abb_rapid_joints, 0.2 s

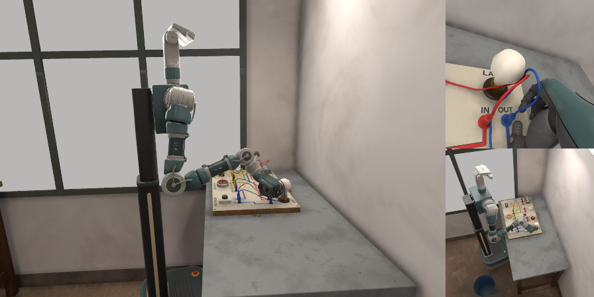R joints -13 12 7 122 -7 -77 46, 418 -284 855, 10 10 -99, 73 -69 1, 7, tips 18 30 107, 19 61 108, 7 44 64, -10 42 57, -22 41 52. Torso joints 788. Base. Camera -76 -1246 1323, 27 94 -22, 96 -28 -2
MoveAbsJ [-13.4,12.3,6.7,121.6,-6.6,-76.5,45.8], vmax, fine, tool0;
g_MoveTo 7.0;
Set_thumb [17.9,30.4,106.7];
Set_index [18.6,60.5,108.4];
Set_middle [6.6,44.3,64.3];
Set_ring [-9.6,41.6,57.4];
Set_little [-22.3,40.7,51.8];
Set_torso [788.1];
Set_base [0.0,0.0,0.0];

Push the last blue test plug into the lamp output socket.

MoveAbsJ [-14.7,14.9,9.8,125.3,-1.7,-78.9,43.4], vmax, fine, tool0;
g_MoveTo 10.0;
Set_thumb [17.9,29.2,106.7];
Set_index [17.8,64.5,108.5];
Set_middle [6.6,43.2,71.3];
Set_ring [-9.6,40.9,62.9];
Set_little [-21.3,39.7,57.8];
